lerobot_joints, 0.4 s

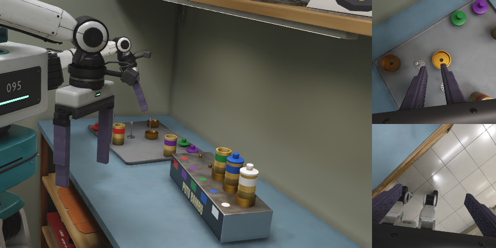R joints 149 19 -135 98 -36 74 -133, 424 -121 260, 0 0 -100, 0 -100 0, 128. L joints 103 131 -84 75 89 -83 -29, 97 794 125, 36 19 -92, 47 -88 0, 28. Torso joints 374. Base. Camera 911 -870 637, -34 89 -29, 92 38 9
{"right_j1.pos": 148.9, "right_j2.pos": 18.8, "right_j3.pos": -135.1, "right_j4.pos": 97.6, "right_j5.pos": -35.7, "right_j6.pos": 74.0, "right_j7.pos": -132.8, "right_grip.pos": 100, "left_j1.pos": 103.5, "left_j2.pos": 131.2, "left_j3.pos": -83.8, "left_j4.pos": 75.5, "left_j5.pos": 88.7, "left_j6.pos": -82.8, "left_j7.pos": -29.0, "left_grip.pos": 22, "t1.pos": 373.8, "forward.pos": 0.0, "left.pos": 0.0, "turn_left.pos": 0.0}

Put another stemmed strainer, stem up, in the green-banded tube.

{"right_j1.pos": 148.9, "right_j2.pos": 18.8, "right_j3.pos": -135.1, "right_j4.pos": 97.5, "right_j5.pos": -35.6, "right_j6.pos": 74.0, "right_j7.pos": -132.9, "right_grip.pos": 100, "left_j1.pos": 105.0, "left_j2.pos": 137.1, "left_j3.pos": -81.0, "left_j4.pos": 62.3, "left_j5.pos": 93.8, "left_j6.pos": -86.5, "left_j7.pos": -56.3, "left_grip.pos": 22, "t1.pos": 373.9, "forward.pos": 0.0, "left.pos": 0.0, "turn_left.pos": 0.0}
